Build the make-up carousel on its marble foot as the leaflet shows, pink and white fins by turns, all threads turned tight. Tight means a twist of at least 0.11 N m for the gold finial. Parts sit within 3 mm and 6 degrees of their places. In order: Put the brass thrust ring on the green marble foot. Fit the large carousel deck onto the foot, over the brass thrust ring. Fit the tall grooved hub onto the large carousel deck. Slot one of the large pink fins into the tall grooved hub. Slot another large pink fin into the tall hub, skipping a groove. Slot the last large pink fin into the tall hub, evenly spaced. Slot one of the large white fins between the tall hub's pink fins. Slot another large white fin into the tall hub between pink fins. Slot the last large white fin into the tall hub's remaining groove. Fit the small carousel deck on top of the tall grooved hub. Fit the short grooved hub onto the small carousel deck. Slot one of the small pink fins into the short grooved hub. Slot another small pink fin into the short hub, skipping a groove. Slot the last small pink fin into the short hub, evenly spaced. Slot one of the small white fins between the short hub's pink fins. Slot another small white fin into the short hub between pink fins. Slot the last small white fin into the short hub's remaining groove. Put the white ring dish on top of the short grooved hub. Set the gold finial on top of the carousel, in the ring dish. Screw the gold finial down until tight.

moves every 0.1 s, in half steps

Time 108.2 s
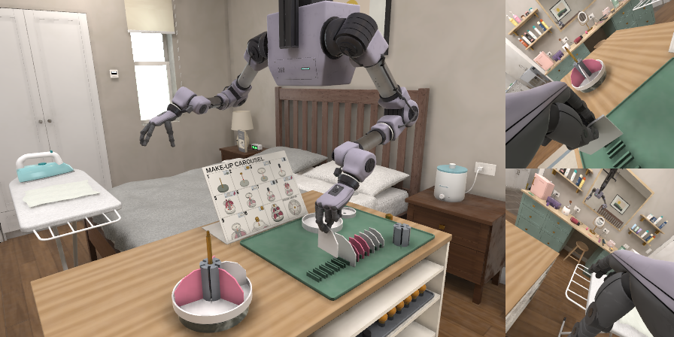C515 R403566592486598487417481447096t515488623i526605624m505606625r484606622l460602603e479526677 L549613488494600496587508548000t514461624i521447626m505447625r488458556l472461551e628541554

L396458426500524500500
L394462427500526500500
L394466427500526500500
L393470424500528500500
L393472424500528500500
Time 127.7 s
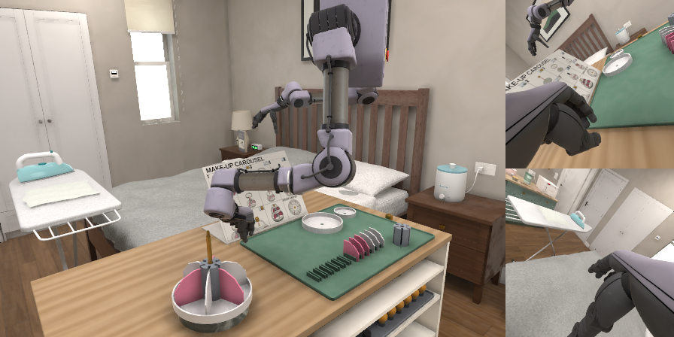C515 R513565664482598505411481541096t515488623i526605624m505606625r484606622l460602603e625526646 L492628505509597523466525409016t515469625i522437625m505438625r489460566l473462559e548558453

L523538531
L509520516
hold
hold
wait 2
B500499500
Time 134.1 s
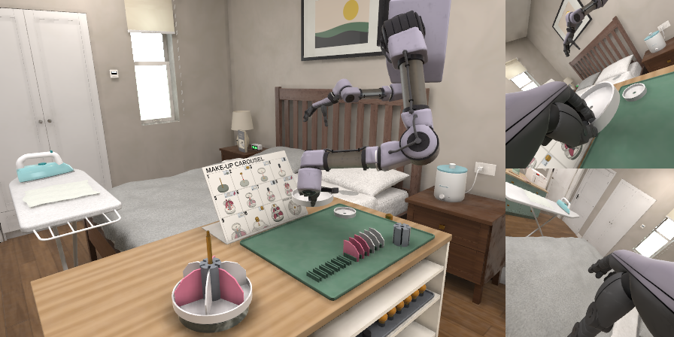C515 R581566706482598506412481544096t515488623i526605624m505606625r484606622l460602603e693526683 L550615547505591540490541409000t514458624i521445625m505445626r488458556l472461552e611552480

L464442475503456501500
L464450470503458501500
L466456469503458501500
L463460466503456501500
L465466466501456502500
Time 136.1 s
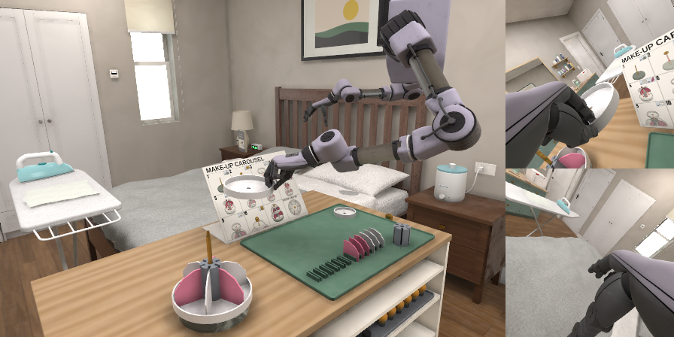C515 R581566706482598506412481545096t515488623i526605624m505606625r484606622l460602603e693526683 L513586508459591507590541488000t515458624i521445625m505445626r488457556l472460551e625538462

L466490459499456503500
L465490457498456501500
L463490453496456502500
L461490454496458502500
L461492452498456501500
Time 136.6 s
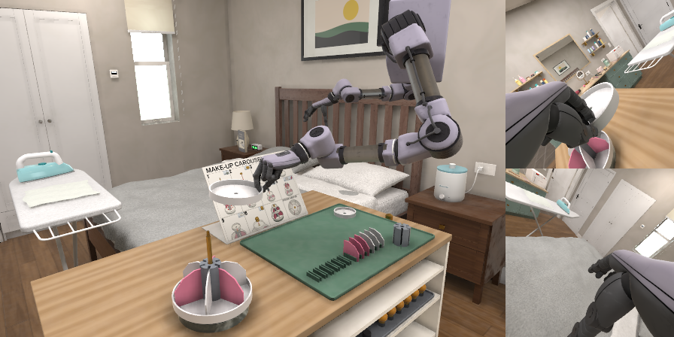C515 R581566706482598506412481545096t515488623i526605624m505606625r484606622l460602603e693526683 L504584497459591492589542519000t515458624i521445625m505446626r488457556l472460551e619545469

L462492451497456499500
L461492448497456499500
L458494447498456501500
L456494441496456502500
L452496438496456500500t507462477i498524488m500525482
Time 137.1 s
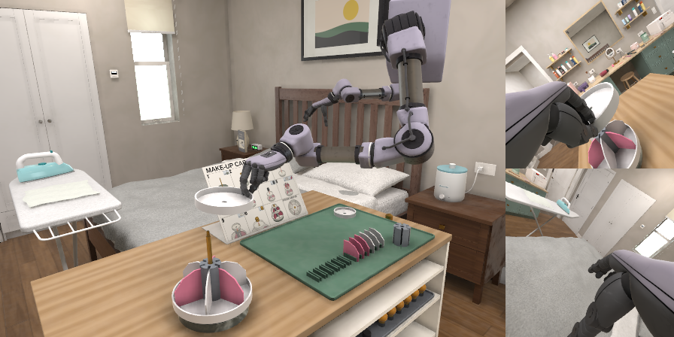C515 R581565706482598506412481545096t515488623i526605624m505606625r484606622l460602603e693526683 L493582482466591476573542554000t515458624i521445625m505446626r488457556l472460551e606550477

L450498435497456499500
L450502435497460499500
L454506437497468499500
L463512447497478499500
L474518461
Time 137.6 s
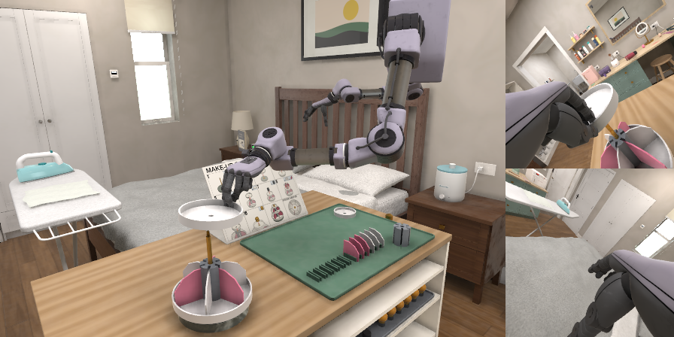C515 R581566706482598506412481545096t515488623i526605624m505606625r484606622l460602603e693526683 L482584466474591467556542572000t515458624i521445625m505446625r488457556l472460551e589551482

L487520477
hold
hold
L498498501
hold
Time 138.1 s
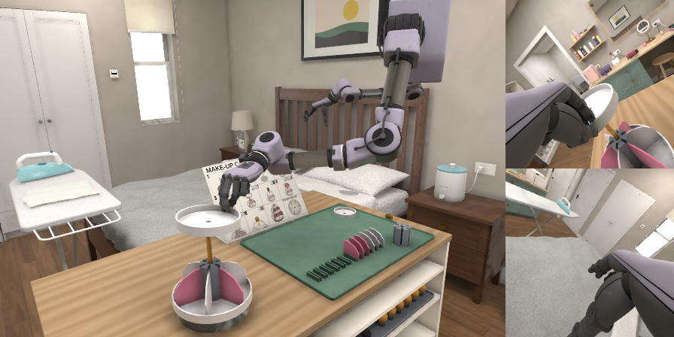C515 R581566706482598506412481545096t515488623i526605624m505606625r484606622l460602603e693526683 L481586464475591467556542572000t515458624i521445625m505446625r488457556l472460551e588550483

L496504502500498500500
L493510503505498496500
L490514507506498493500
L492514506504498494500
L495516504
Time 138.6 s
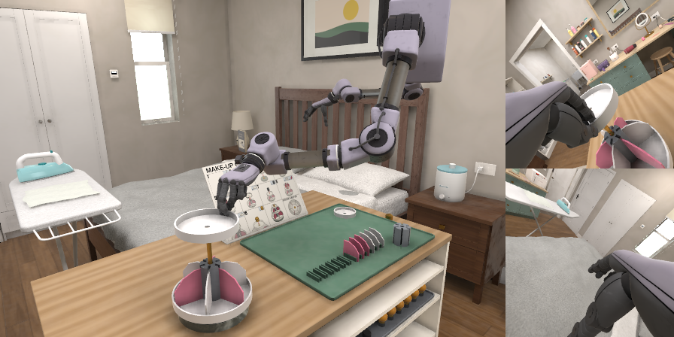C515 R581565706482598506412481545096t515488623i526605624m505606625r484606622l460602603e693526683 L479589466479593470556537574000t515458624i521445625m505446625r488457556l472460551e585551486

L500520500
L502520499500500500500
L501520502
L499514503
L500510500t507462478i498525487m500526482
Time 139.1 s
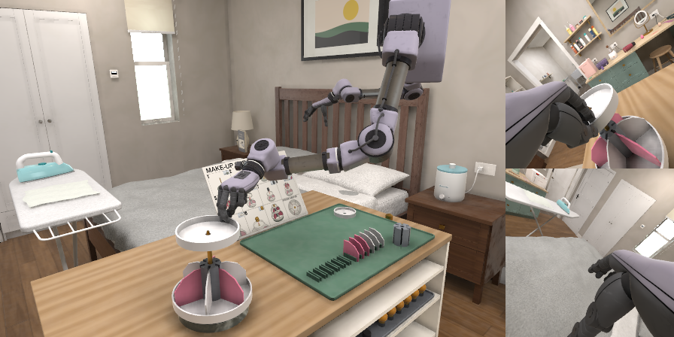C515 R581565706482598506412481545096t515488623i526605624m505606625r484606622l460602603e693526683 L479594466479593470556536574000t515458624i521445625m505446625r488457556l472460551e584552488

L499506498
L499506498
L497504499
L499504498
L499504498
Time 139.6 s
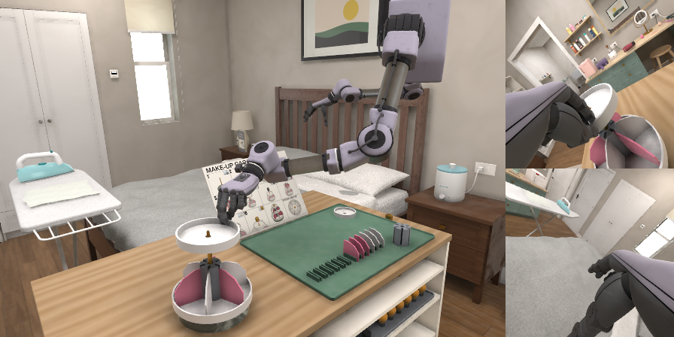C515 R581565706482598506412481545096t515488623i526605624m505606625r484606622l460602603e693526683 L479596466479593470556536574000t515458624i521445625m505446625r488457556l472460551e584552488

L500504500
L500504500
hold
hold
hold
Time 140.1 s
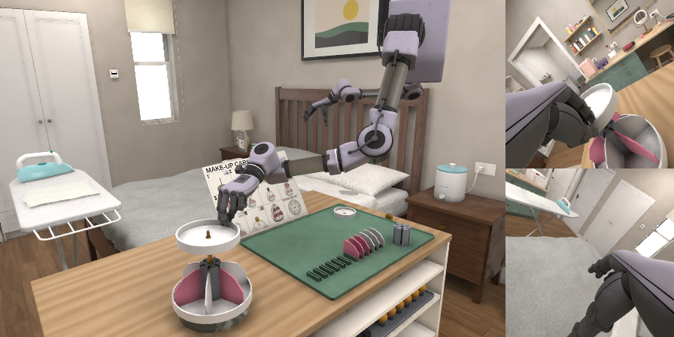C515 R581566706482598506412481545096t515488623i526605624m505606625r484606622l460602603e693526683 L479597466479593470556537574000t515458624i521445625m505446625r488457556l472460551e584552489

L500524500502500499500
L501550497503500497500
L501566497503502497500
L499568498
L499550498502500499500
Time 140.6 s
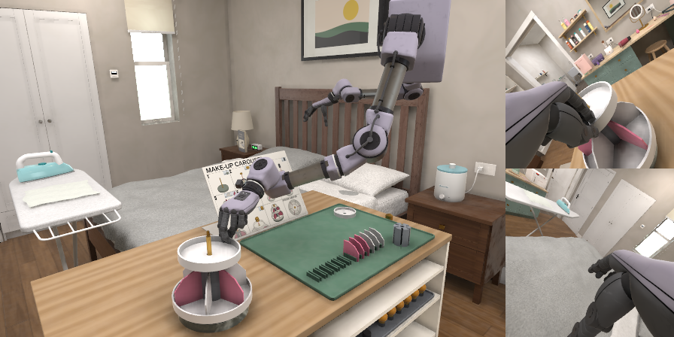C515 R581565706482598506412481545096t515488623i526605624m505606625r484606622l460602603e693526683 L479610466481594472558534575000t516459624i521446625m505447625r488457556l472460551e582553493

L500530500
L500510500500500500500t505462478i498524487
hold
hold
L499500498
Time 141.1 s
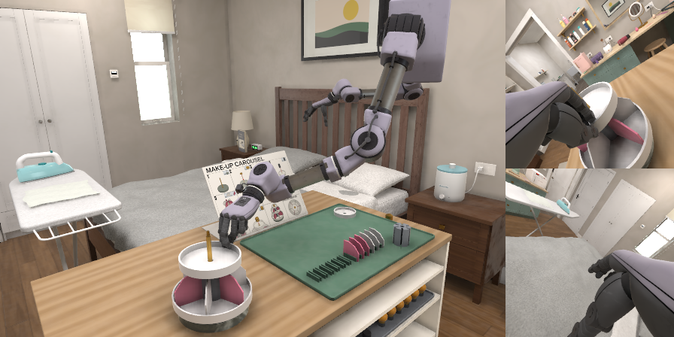C515 R581566706482598506412481545096t515488623i526605624m505606625r484606622l460602603e693526683 L479613466481594473558533575000t515459624i521446625m505447625r488457556l472460551e581553495

hold
hold
L500498500
hold
L499498498
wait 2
Lt504470485i499518491m500519487
Lt501489496i499506497m500507496
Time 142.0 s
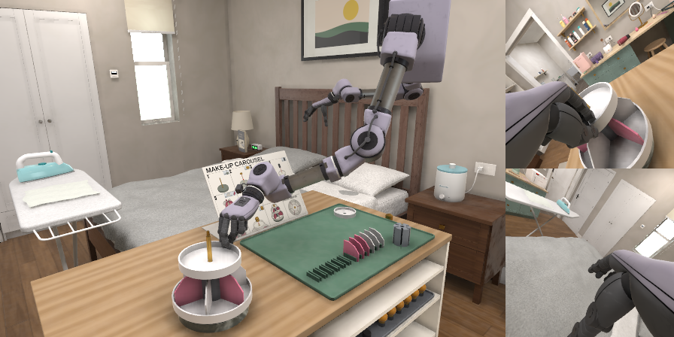C515 R581565706482598506412481545096t515488623i526605624m505606625r484606622l460602603e693526683 L479613466481594473558533575000t515459624i521445625m505447625r488457556l472460551e581553495

Lt500501500i500499500m500499500
hold
hold
Lt500500499i500499500m500500499
Lt500502499i500497499m500498499
Lt500507499i501493499m500493499r500501503l500501502
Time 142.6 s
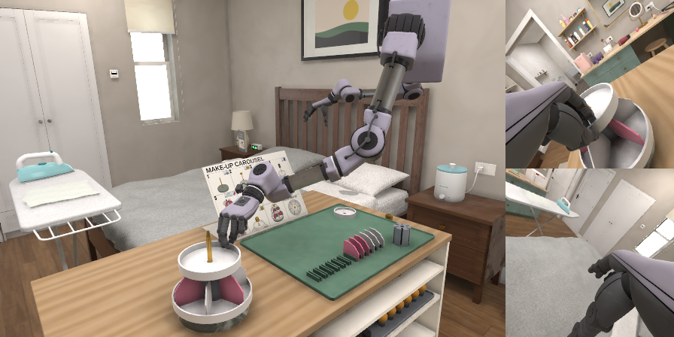C515 R581566706482598506412481545096t515488623i526605624m505606625r484606622l460602603e693526683 L479613465481594473558533575004t515462624i521443625m505444625r488457556l472460551e581553495

Lt500511500i501491500m500490500r500502506l500501504
Lt500511501i501490501m500489501r500502508l500501504
Lt500510501i501490501m500490501l500501505
Lt500509500i501490500m500490500r500500504l500501504
Lt500510500i501490500m500490500r500500502l500501503
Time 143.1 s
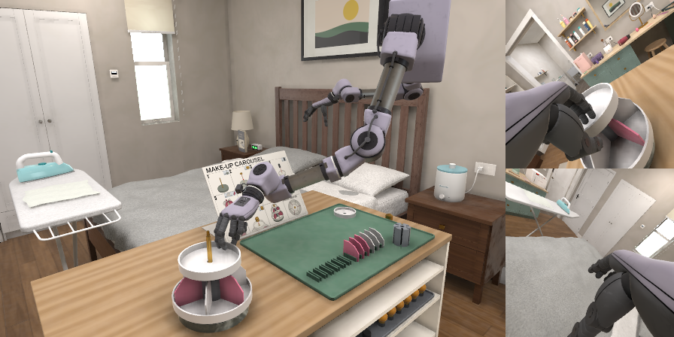C515 R581566706482598506412481545096t515488623i526605624m505606625r484606622l460602603e693526683 L479613465481594473558533575035t515477624i523427626m505428625r489460564l473462557e581553495

Lt500511500i501489500m500489500l500501502
Lt500511500i501489500m500489500r500500501
Lt500511500i501489500m500489500
Lt500510500i501491500m500490500
Li500495500m500495500
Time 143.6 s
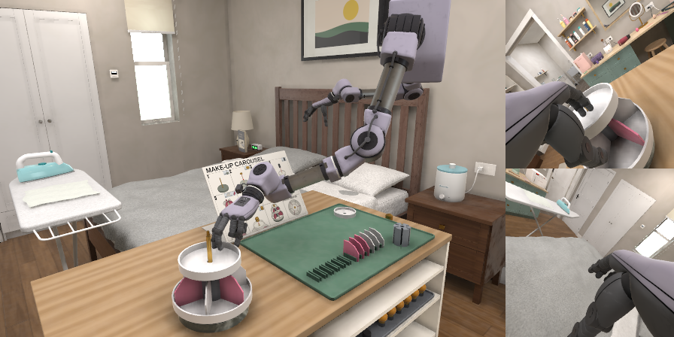C515 R581566706482598506412481545096t515488623i526605624m505606625r484606622l460602603e693526683 L479613465481594473558533575069t515494624i524410626m505411625r489460566l473463559e581553495

Li500499500m500498500
hold
L500496500
L500478500
L503460503
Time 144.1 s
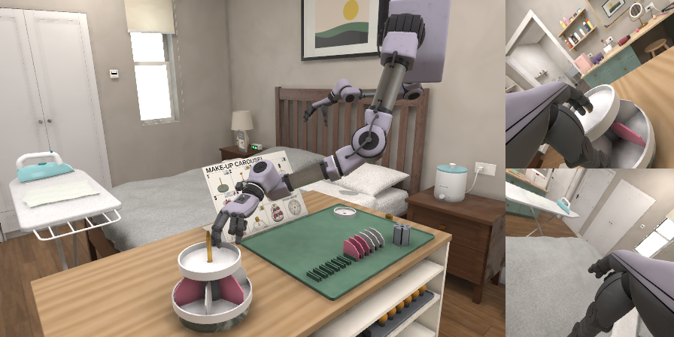C515 R581565706482598506412481545096t515488623i526605624m505606625r484606622l460602603e693526683 L479610465481594473558533575074t515498624i525409626m505409625r489460566l473463559e582553494

L519460513500502500500
L544474528502506499500
L573490548503522497500
L591498560503538497500
L604502565505554496500
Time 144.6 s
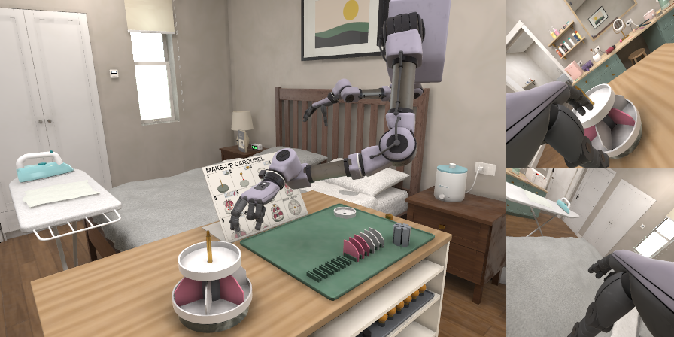C515 R581565706482598506412481544096t515488623i526605624m505606625r484606622l460602603e693526683 L495605476478595478571531563074t515498624i525409626m505409625r489460566l473463559e599554486

L609504565505564496500
L611504566506572493500
L609506565505576491500
L609508565505582491500
L611508561504584489500
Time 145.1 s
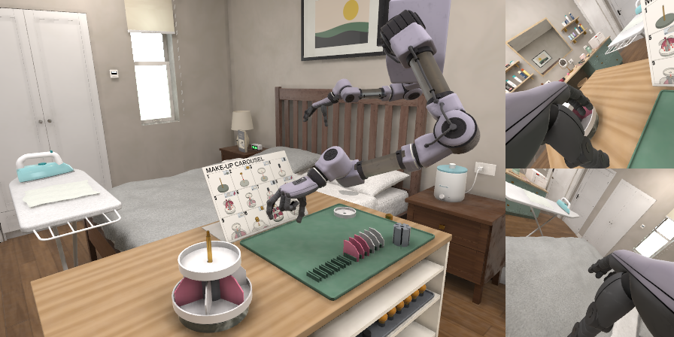C515 R581566706482598506412481544096t515488623i526605624m505606625r484606622l460602603e693526683 L524606494476597496597524504074t515498624i525409626m505409625r489460566l473463559e628542467

L602508555502580490500
L591506551503574492500
L582508544501568493500
L577508538498564492500
L570506534499560494500
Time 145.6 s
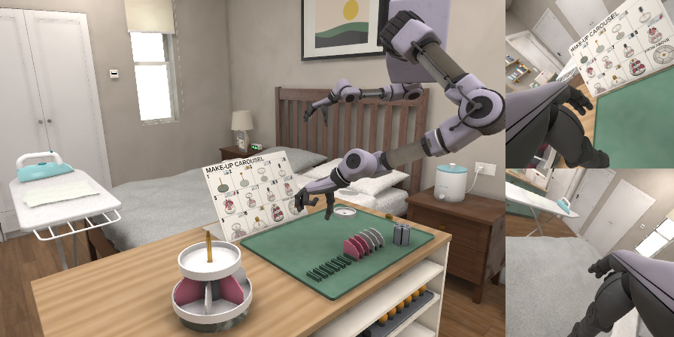C515 R581566706482598506412481545096t515488623i526605624m505606625r484606622l460602603e693526683 L547608506484598508582517446074t515498624i525409626m505409625r489460566l473463559e637529457

L571506531499558494500
L574508532497560493500
L579510534495564494500
L589512536495570494500
L598512537495574494500
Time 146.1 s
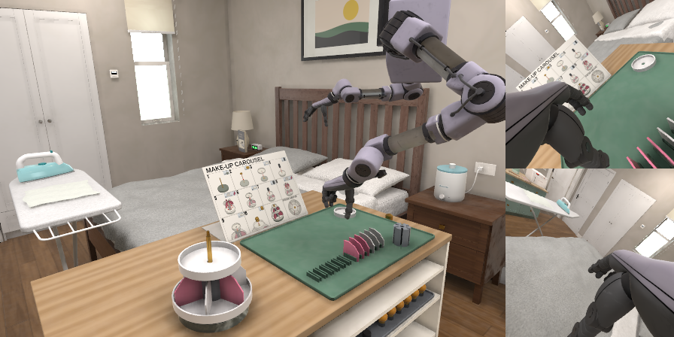C515 R581566706482598506412481545096t515488623i526605624m505606625r484606622l460602603e693526683 L568611515494599509541511409074t515498624i525409626m505409625r489460566l473463559e635520450

L608514539493580494500
L619518540493584494500
L622520537494580496500
L623522529493578499500
L624526525493572499500
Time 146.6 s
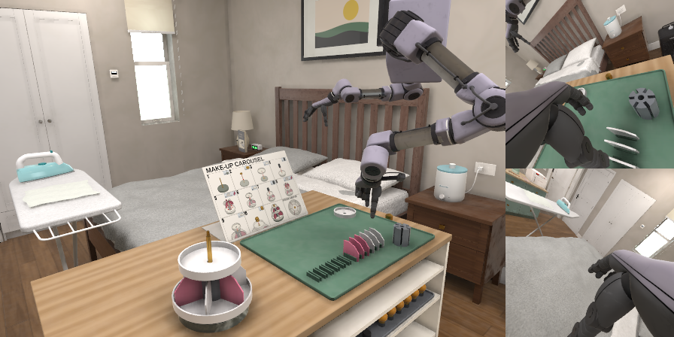C515 R581566706482598506412481545096t515488623i526605624m505606625r484606622l460602603e693526683 L600615524499600504471503404074t515498624i525409626m505409625r489460566l473463559e649528463

L622530521493564499500
L614534514495552498500
L603538510495542498500
L572536504497524499500
L544532504
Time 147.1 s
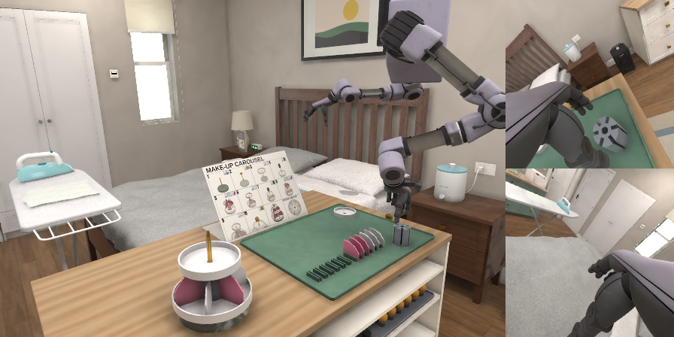C515 R581565706482598506412481545096t515488623i526605624m505606625r484606622l460602603e693526683 L624624527500600501439501421074t515498624i525409626m505409625r489460566l473463559e671532492

L520520500
hold
L500502500
hold
L500504500
L498516501498500501500
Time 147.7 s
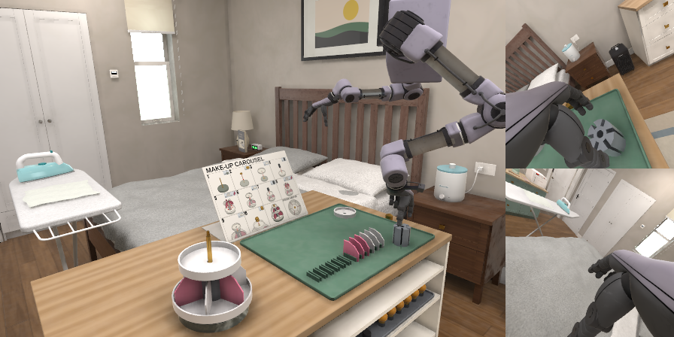C515 R581566706482598506412481545096t515488623i526605624m505606625r484606622l460602603e693526683 L626626527500600500439500421074t515498624i525409626m505409625r489460566l473463559e671532494

L497530499
L498538501
L500538500
L500532500
L500522500
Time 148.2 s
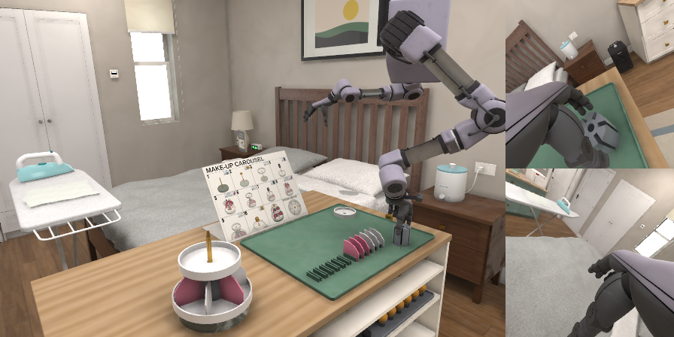C515 R581565706482598506412481545096t515488623i526605624m505606625r484606622l460602603e693526683 L625635527500600500439500421074t515498624i525409626m505409625r489460566l473463559e668536496

L500512500
hold
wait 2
Lt500497500i500502500m500503500
Lt500493500i499506500m500507500
Lt500490500i499509500m500510500
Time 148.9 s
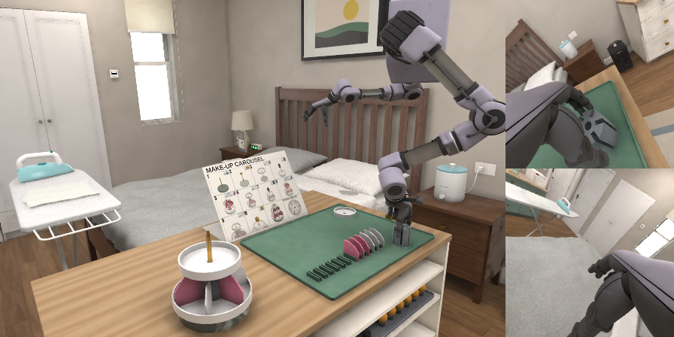C515 R581566706482598506412481545096t515488623i526605624m505606625r484606622l460602603e693526683 L625636527500600500439500421068t515495624i524411626m505412625r489460566l473463559e668537496

Lt500489500i499510500m500511500
Lt500490500i499510500m500507500
Lt500497500i500505500m500505500
Li500501500m500502500
Lt501491499i500503499m500504499r500500498l500500498
Lt501484498i500506499m500507498r500500497
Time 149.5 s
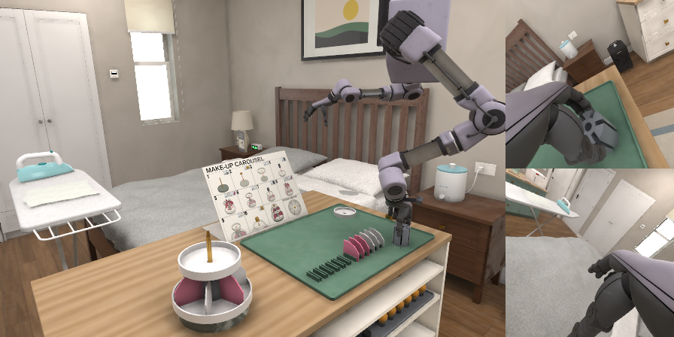C515 R581566706482598506412481545096t515488623i526605624m505606625r484606622l460602603e693526683 L625636527500600500439500421051t515487625i523421626m505421626r489460566l473463559e668537496

Lt501483498i499507499m500508498r500500497l500500497
L500492500t501482497i499510499m500510498r500500497
L500478500r500500497l500500498
L497462499499500498500t501482497r500500497l500500498
L494448496r500500497l500500498
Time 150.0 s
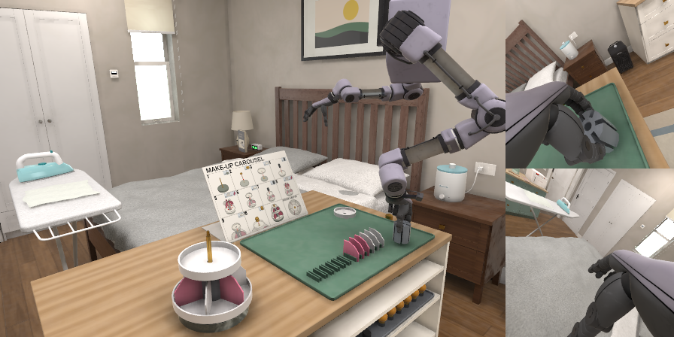C515 R581566706482598506412481545096t515488623i526605624m505606625r484606622l460602603e693526683 L625632527500600499439500421049t515486624i523421625m505422625r489460560l473463555e669535496

L484444490
L469450481497496499500r500499497l500499498
L446460469492490497500
L422470459486482498500
L400480449481476498500r500499499l500499499
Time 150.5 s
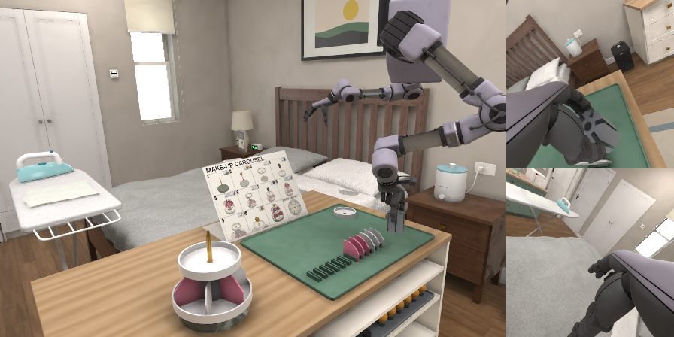C515 R581566706482598506412481544096t515488623i526605624m505606625r484606622l460602603e693526683 L614620520502600494445496417049t515486624i523421625m505422625r488459557l473462553e663533482

L387488444479470497500
L379492443476466496500
L378494444475462498500r500499500l500499499
L377492446474456501500
L376490445474452501500
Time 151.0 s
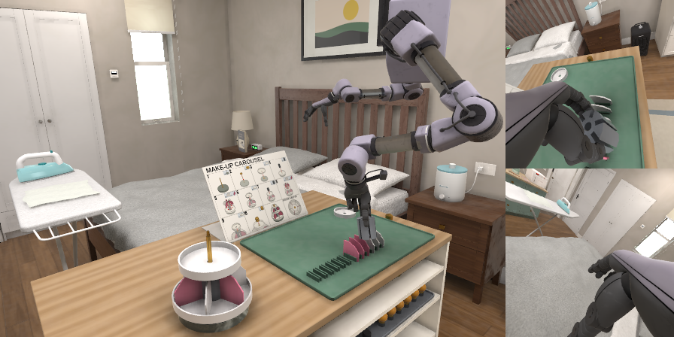C515 R581566706482598506412481545096t515488623i526605624m505606625r484606622l460602603e693526683 L583618505510596474474477406049t515485624i523421625m505422625r488457556l472460551e633533460

L377486448476448505500
L375482447475444507500
L376478449477440508500
L376476449479438512500
L376472449482436515500
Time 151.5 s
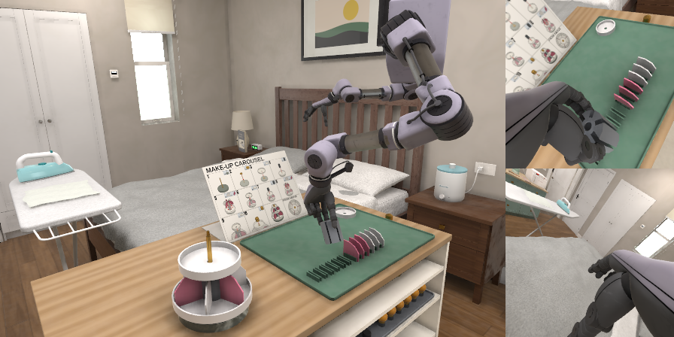C515 R581566706482598506412481545096t515488623i526605624m505606625r484606622l460602603e693526683 L551612491522590463524458412049t515485624i523421625m505422625r488457556l472460551e610529452

L380468449486434517500
L379462447489432520500
L384458448492434521500
L383454446496434524500
L387452446499434527500
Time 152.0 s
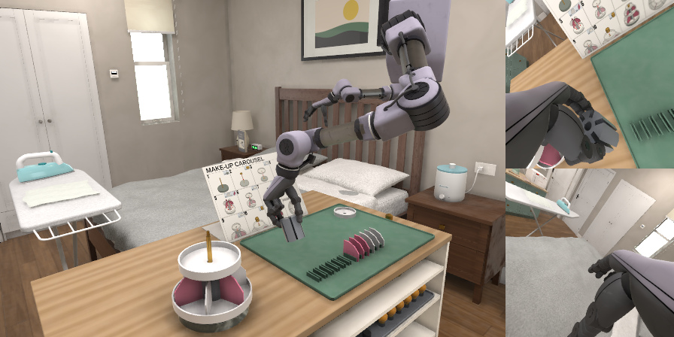C515 R581565706482598506412481545096t515488623i526605624m505606625r484606622l460602603e693526683 L520602478528592471575461447049t515485624i523421625m505422625r488457556l472460551e595521449

L391450444502436528500
L392444442504438529500
L394440441507442530500
L398438441510444531500
L400438440511448528500
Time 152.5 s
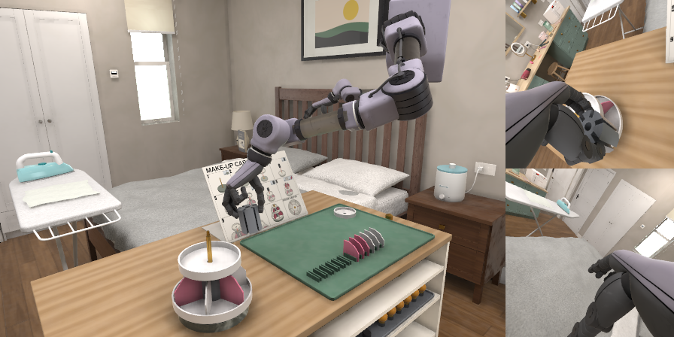C515 R581566706482598506412481545096t515488623i526605624m505606625r484606622l460602603e693526683 L491587463515598490599484495049t515485624i523421625m505422625r488457556l472460551e585516448

L406440439512454525500
L414452442510464522500
L430468448507478516500
L450492463503490507500
L473516479499496503500
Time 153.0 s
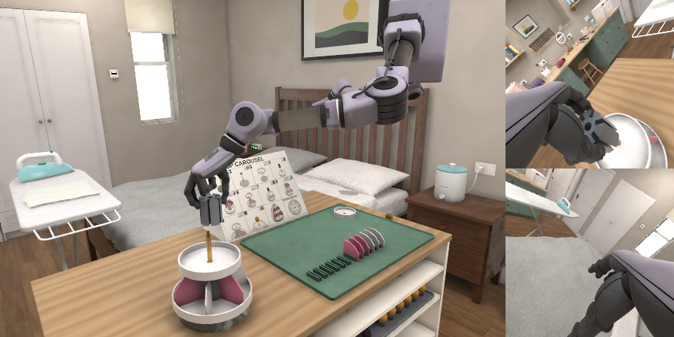C515 R581566706482598506412481545096t515488623i526605624m505606625r484606622l460602603e693526683 L470576450501600501598499522049t515485624i523421625m505422625r488457556l472460551e576520455

L488524492
L497518499
hold
hold
hold
L500500500
